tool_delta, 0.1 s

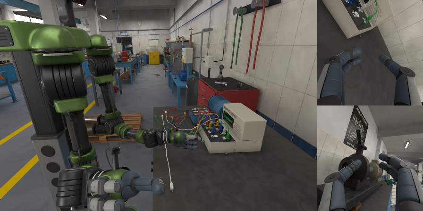R -35 191 172, 47 -58 -67, -88 -26 -40, 40, tips 0 -29 145, 12 28 147, -12 28 146. L 181 466 699, 92 37 13, 38 -75 -55, 41, tips 0 29 146, 12 -28 147, -12 -28 146. Base. Camera 1531, -1 35 94, 100 3 0

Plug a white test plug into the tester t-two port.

R500500500500500500501t500500500i500501500m500500500 L454502456525476467500t500500500i500500501m500500500 B500500500
